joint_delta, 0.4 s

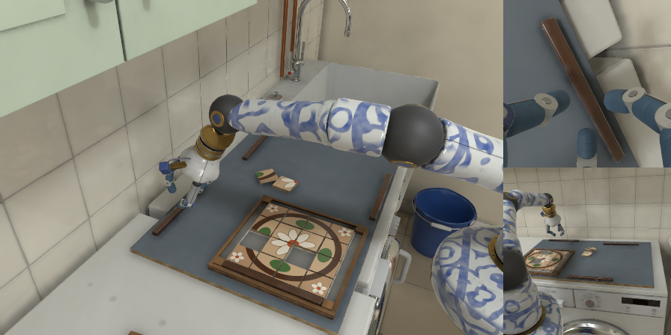R joints -36 66 -54 55 56 51 44, 771 160 80, 46 4 -89, 53 -82 23, 33, tips 0 -25 146, 21 13 147, -22 12 146. Torso joints 517. Base. Camera 307 768 651, 36 -75 -55, -90 -44 2

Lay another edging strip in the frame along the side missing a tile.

R564586495371508450586500t500501500i499500500m501499500 B500500500
